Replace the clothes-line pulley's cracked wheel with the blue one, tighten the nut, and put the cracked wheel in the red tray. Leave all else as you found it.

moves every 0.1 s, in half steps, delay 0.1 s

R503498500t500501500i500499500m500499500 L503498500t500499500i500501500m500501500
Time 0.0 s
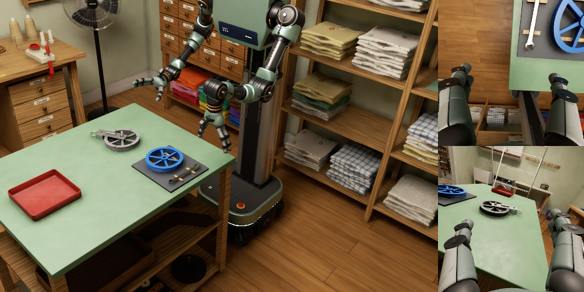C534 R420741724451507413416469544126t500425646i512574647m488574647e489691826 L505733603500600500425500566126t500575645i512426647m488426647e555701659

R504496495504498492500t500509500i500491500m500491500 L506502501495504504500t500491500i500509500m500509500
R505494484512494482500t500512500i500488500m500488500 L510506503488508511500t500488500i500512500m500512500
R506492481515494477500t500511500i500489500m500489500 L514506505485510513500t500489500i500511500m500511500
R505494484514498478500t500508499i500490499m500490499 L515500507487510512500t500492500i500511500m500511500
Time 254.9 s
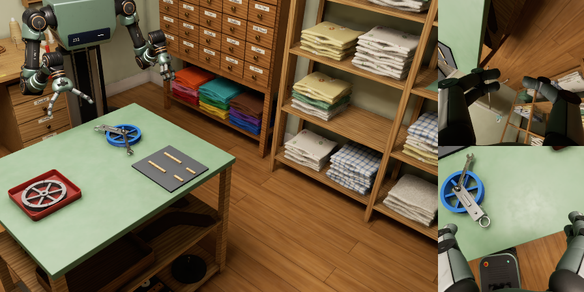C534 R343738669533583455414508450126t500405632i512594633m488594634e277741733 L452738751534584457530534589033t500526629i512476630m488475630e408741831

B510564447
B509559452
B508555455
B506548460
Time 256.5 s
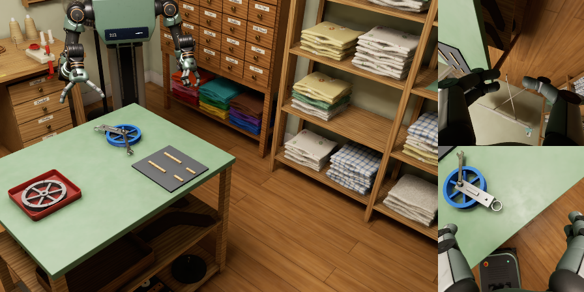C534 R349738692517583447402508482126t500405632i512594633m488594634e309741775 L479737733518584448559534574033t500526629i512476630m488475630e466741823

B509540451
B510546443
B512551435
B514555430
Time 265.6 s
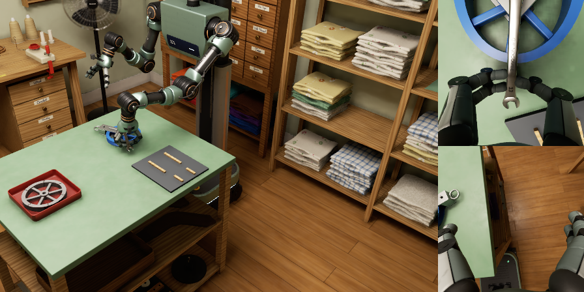C534 R355738740463583459434508575126t500405632i512594633m488594634e405741817 L410764639489599512593506536009t500514628i512488630m488488630e472716688

hold
hold
L503470500
L503442500500498500500
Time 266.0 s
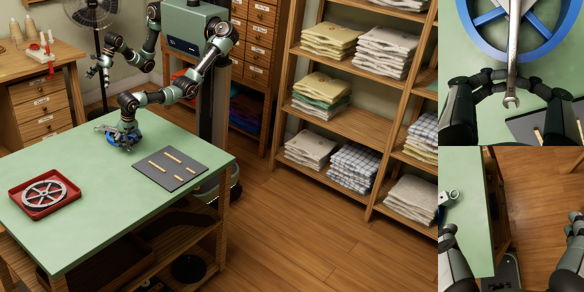C534 R355738740463583459434508575126t500405632i512594633m488594634e405741817 L410764639489599513593506536009t500514628i512488630m488488630e472716688

L505422496500494500500
L512424489499488498500
L529442464497470500500
L545470446497452500500
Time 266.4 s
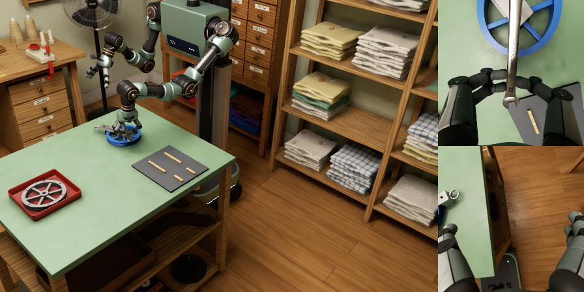C534 R355738740463583459434508575126t500405632i512594633m488594634e405741817 L411749637488599511591506542009t500514628i512488630m488488630e471713686

L558490436499442498500
L559496435498438497500
L559498438498438497500
L560498439498438497500
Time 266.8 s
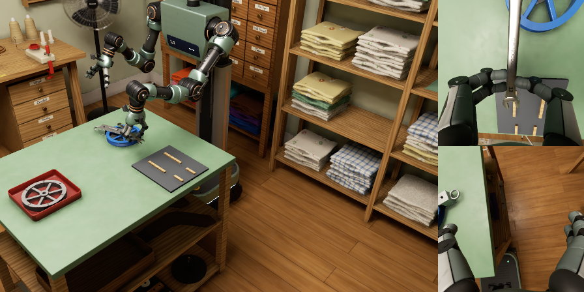C534 R355738739463583459434508575126t500405632i512594633m488594634e405741817 L422747624487599504566506575009t500514628i512488630m488488630e478713680

L564496442498438497500
L566498448498438497500
L568498451499438496500
L574498452499438496500
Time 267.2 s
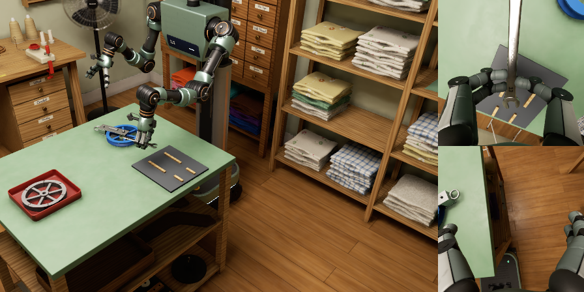C534 R355738739463583459434508575126t500405632i512594633m488594634e405741817 L435747612489599497527506596009t500514628i512488630m488488630e486713675

L577496457499438496500
L578496461499438496500
L580496464500438497500
L587498467500438497500
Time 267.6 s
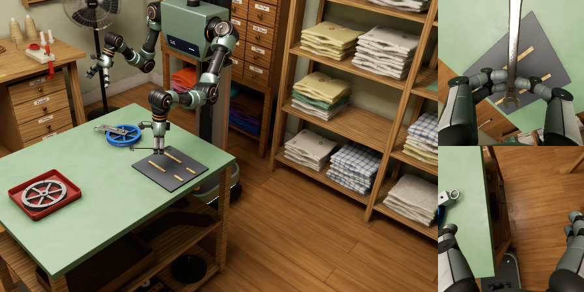C534 R355738739463583459434508575126t500405632i512594633m488594634e405741817 L451747602494600493483506598009t500514628i512488630m488488630e495713670

L589498470502438496500
L588500471502438496500
L584508473502440496500
L574520479500450497500
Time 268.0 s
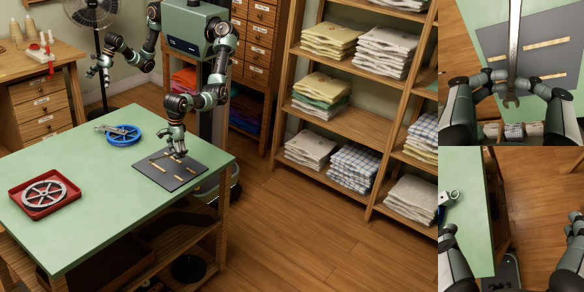C534 R355738739463583459434508575126t500405632i512594633m488594634e405741817 L469747596500600494442505581009t500514628i512488630m488488630e506712666

L546534489502468499500
L520540498500486500500
L504528502
L500510503
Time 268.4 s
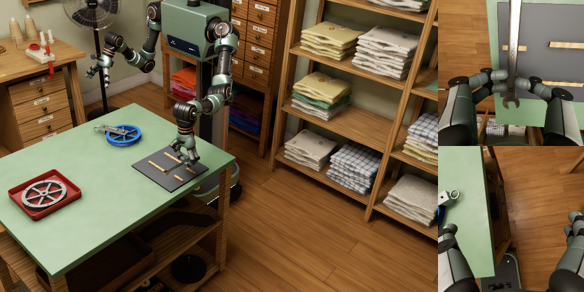C534 R355738739463583459434508575126t500405632i512594633m488594634e405741817 L478755593502600495427505568009t500514628i512488630m488488630e512712666

hold
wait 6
L500496503
hold
hold
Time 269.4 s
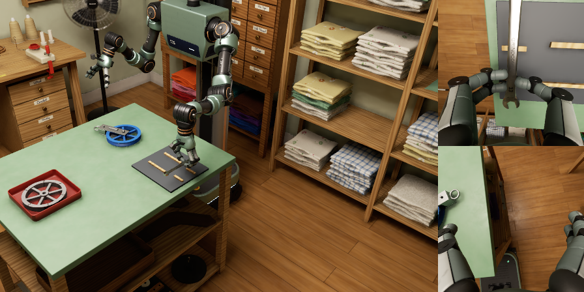C534 R355738739463583459434508575126t500405632i512594633m488594634e405741817 L478755593502600494427505569009t500514628i512488630m488488630e512713666

hold
L498512504
L498528504
L498538504
L500540503
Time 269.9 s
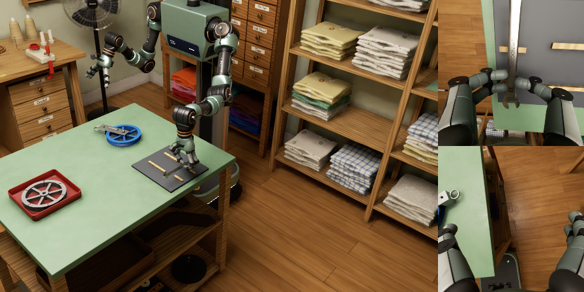C534 R355738739463583459434508575126t500405632i512594633m488594634e405741817 L477759593502600495427505569009t500514628i512488630m488488630e512714667

L501536502t500488494i500512494m500511494
L501530502
L501522502
L501514502
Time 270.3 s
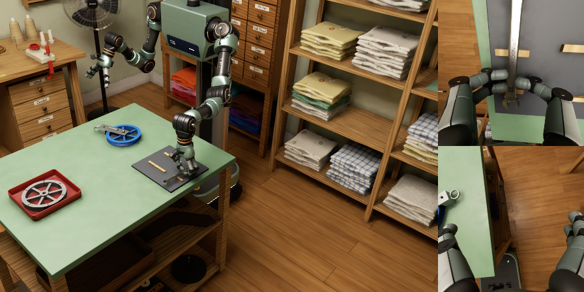C534 R355738739463583459434508575126t500405632i512594633m488594634e405741817 L477767593502600495427505568009t500514629i512488630m488488630e511715668

hold
L500498503
hold
hold
L501498502t500491495i500509495m500508496
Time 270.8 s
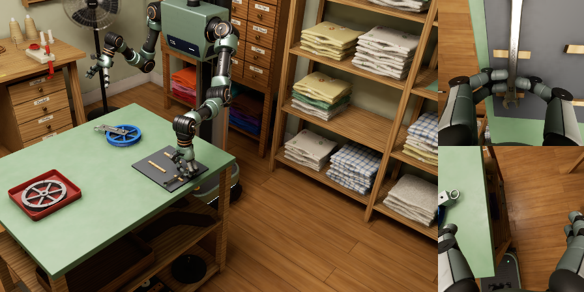C534 R355738739463583459434508575126t500405632i512594633m488594634e405741817 L477769593502600494427505568009t500514629i512488630m488488630e511716668

Lt500497499i500503499m500503499
Lt500501500i500499500m500499500
Lt500502500i500498500m500498500
Lt500503499i500497499m500497499
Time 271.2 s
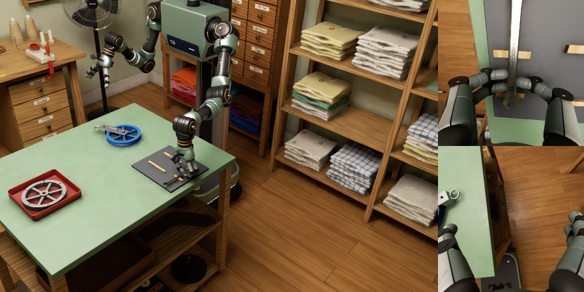C534 R355738739463583459434508575126t500405632i512594633m488594634e405741817 L477769593502600494427505569012t500516630i512487631m488487631e511716668

Lt500504500i500496500m500496500
Lt500509500i500490500m500490500
Lt500507500
Lm500494500
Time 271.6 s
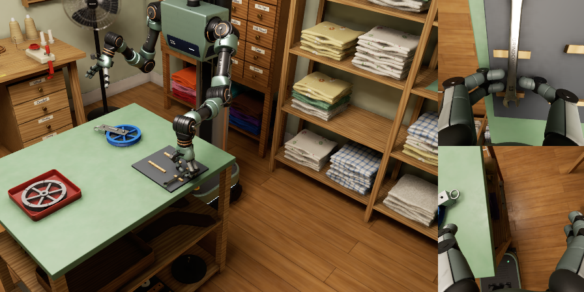C534 R355738739463583459434508575126t500405632i512594633m488594634e405741817 L477769593502600494427505569025t500522630i512481631m488480630e511716668

hold
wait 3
L500494503
L500490503
L501480502
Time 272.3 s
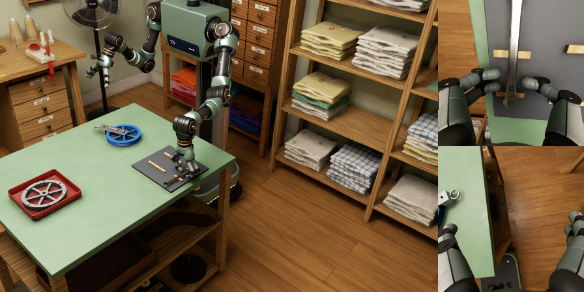C534 R355738739463583459434508575126t500405632i512594633m488594634e405741817 L477769593502600494427505568032t500525629i512476631m488476630e511716668

L501470502
L501458502
L501450502
L501448502
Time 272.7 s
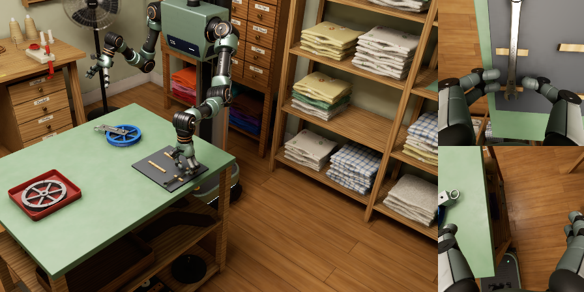C534 R355738739463583459434508575126t500405632i512594633m488594634e405741817 L477764593502600494427505569032t500525629i512476631m488476630e512715668

L501456502
L501474502
hold
hold
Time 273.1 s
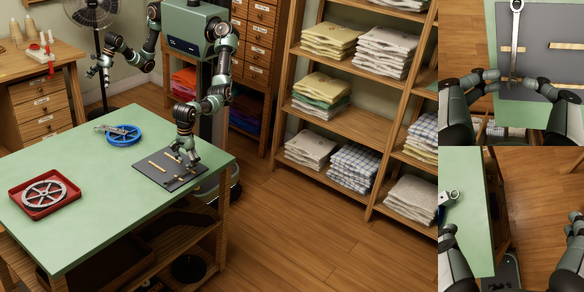C534 R355738739463583459434508575126t500405632i512594633m488594634e405741817 L477755593502600494427505568032t500525629i512476631m488476630e512713666

hold
Rt500501500i500499500 L497472507t500508501i500492500m500492500
L496446515498502501500t500511506i500484510m500484511
L487440539493508507500t500518514i500477516m500477516
L478450565487516512500t500526514i500474513m500474513
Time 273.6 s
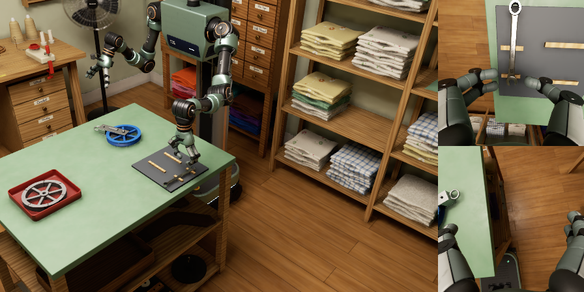C534 R355738739463583459434508575126t500406632i512593634m488594634e405741817 L476750594501600494428505569044t500531631i512469633m488469633e512713666

L473456586482520516500t500526509i500477506m500477506
L467460601480522517500t500518503i500485501
L462468609478524518500m500492500
L457476618474528519500t500504500
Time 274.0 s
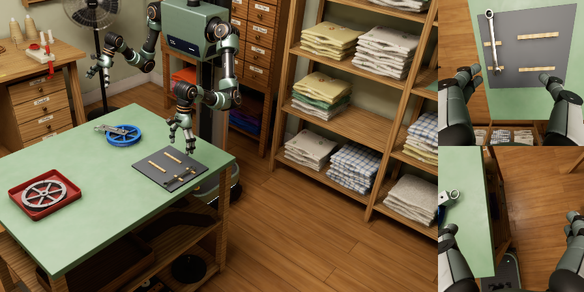C534 R355738739463583459434508575126t500406632i512592634m488594634e405741817 L470741610490598482437508577102t500560646i512440647m488440647e523721673

L454484624472530520500
L455494622472528520500
L457500615473524517500
L465502595475520513500
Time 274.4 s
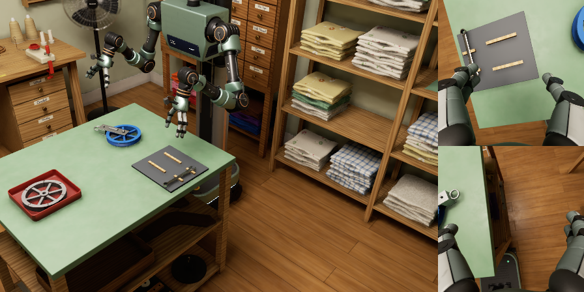C534 R355738739463583459434508575126t500406632i512592634m488594634e405741817 L461737634473590467451517586109t500564646i512438646m488438646e532731687

L477500564481514508500
L491500531
L498500511
hold
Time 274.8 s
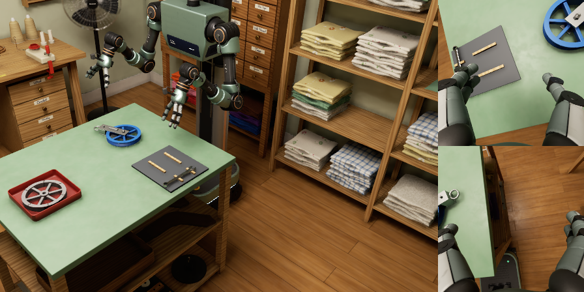C534 R355738740463583459434508575126t500406632i512592634m488594634e405741817 L455737648463583458459526587109t500564646i512438646m488438646e527741706

hold
hold
hold
R501498504
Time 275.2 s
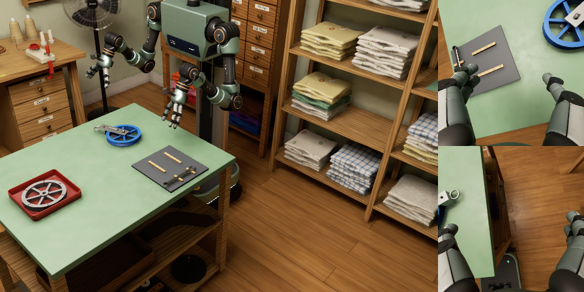C534 R355738739463583459434508575126t500406632i512592634m488594634e405741817 L455737648463583459459525588109t500564646i512438646m488438646e527741706

hold
hold
hold
hold
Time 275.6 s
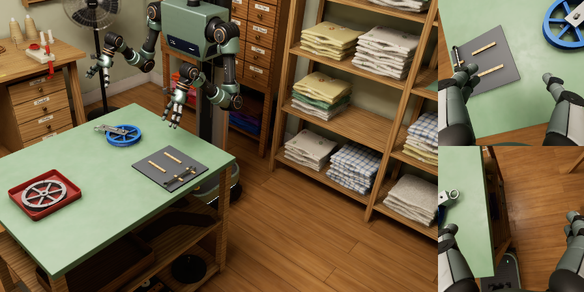C534 R355738740463583459434508575126t500406632i512592634m488594634e404741818 L455737648463583459459525588109t500564646i512438646m488438646e527741706

hold
hold
hold
hold
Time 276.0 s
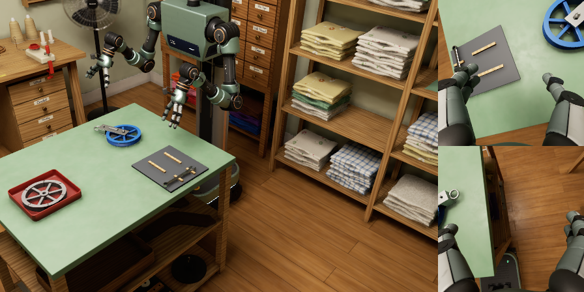C534 R355738740463583459434508575126t500406632i512592634m488594634e404741818 L455737648463583459459525588109t500564646i512438646m488438646e526741706

hold
hold
hold
hold
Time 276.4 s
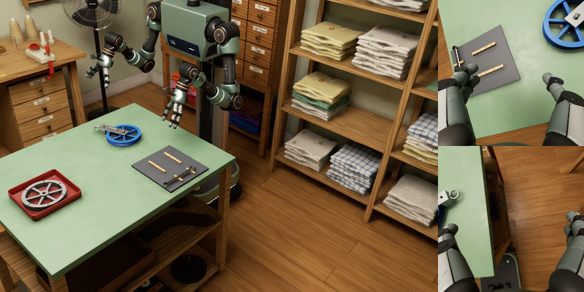C534 R355738740463583459434508575126t500406632i512592634m488594634e404741818 L455737648463583459459525588109t500564646i512438646m488438646e526741706

done
